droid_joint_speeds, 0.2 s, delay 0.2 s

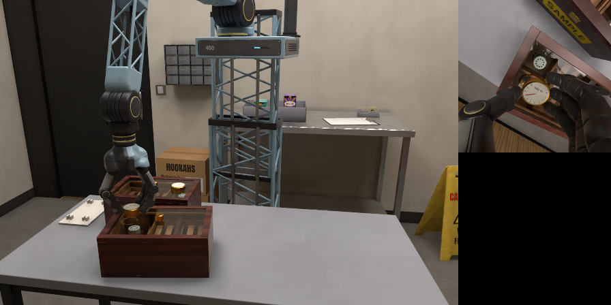R joints 10 70 6 91 -15 20 -132, 737 -64 965, 0 1 -100, -75 66 0, 47, tips 0 -34 176, 30 28 177, 0 36 179, -30 29 177. Torso joints 889. Base. Camera 1521 530 1394, -90 -34 -28, -35 94 0

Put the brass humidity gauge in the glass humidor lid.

[0.01, 0.01, 0.01, -0.02, 0.00, 0.01, -0.01, 0.79, 0.000, 0.000, 0.000, 0.000, 0.000, 0.000, 0.000, 0.000, 0.000, 0.000, 0.000, 0.000, 0.000, 0.000, 0.000, 0.00]
